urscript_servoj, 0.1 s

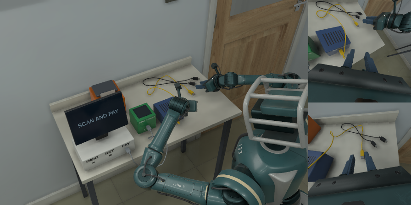R joints 66 75 -62 122 -135 64 57, 533 -331 94, 80 -4 -59, -5 -100 0, 30. L joints 85 23 -63 106 -96 68 22, 446 -81 179, 22 -71 -67, -89 -43 17, 31. Torso joints 255. Base. Camera -106 821 1182, 47 -56 -68, -78 -63 -2
servoj([1.1588, 1.3023, -1.0835, 2.1352, -2.3577, 1.1093, 0.9883]) # right
rq_move(186) # right
servoj([1.4794, 0.3978, -1.1082, 1.8419, -1.6681, 1.1789, 0.3843]) # left
rq_move(184) # left
set_torso([0.255])
set_base([0.000, 0.000, 0.0000])

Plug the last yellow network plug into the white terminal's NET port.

servoj([1.1230, 1.2773, -1.0991, 2.1089, -2.4446, 1.1339, 1.0691]) # right
servoj([1.4704, 0.3938, -1.0938, 1.8118, -1.6236, 1.1788, 0.3214]) # left
set_base([0.000, 0.000, 0.0002])
